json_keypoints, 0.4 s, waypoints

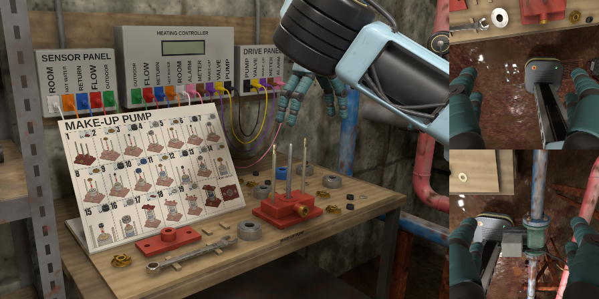R 547 -272 217, 0 0 -100, 15 -99 0, 112, tips 19 -66 131, 19 66 131, -19 66 131, -19 -66 131. L 454 232 308, 0 0 -100, 0 -100 0, 112, tips 19 66 131, 19 -66 131, -19 -66 131, -19 66 131. Base. Camera -159 751 464, 85 -44 -28, -46 -89 0
{"right": {"points": [547.2, -272.3, 337.4, 537.6, -207.2, 217.4, 557.0, -337.4, 217.4], "thumb": [18.6, -65.9, 131.1], "index": [18.6, 65.7, 131.2], "middle": [-18.6, 65.7, 131.2], "ring": [-18.6, -65.7, 131.2]}, "left": {"points": [454.3, 232.3, 427.6, 454.0, 166.4, 307.6, 454.0, 298.1, 307.6], "thumb": [18.6, 66.1, 131.0], "index": [18.6, -66.1, 131.0], "middle": [-18.6, -66.1, 131.0], "ring": [-18.6, 66.1, 131.0]}, "base": [0.0, 0.0, 0.000]}

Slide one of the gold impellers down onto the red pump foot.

{"right": {"points": [547.0, -273.1, 337.2, 537.3, -207.9, 217.2, 556.8, -338.2, 217.2]}, "left": {"points": [454.1, 231.4, 427.8, 453.9, 165.5, 307.8, 453.8, 297.2, 307.8]}, "base": [40.1, 9.0, 0.065]}
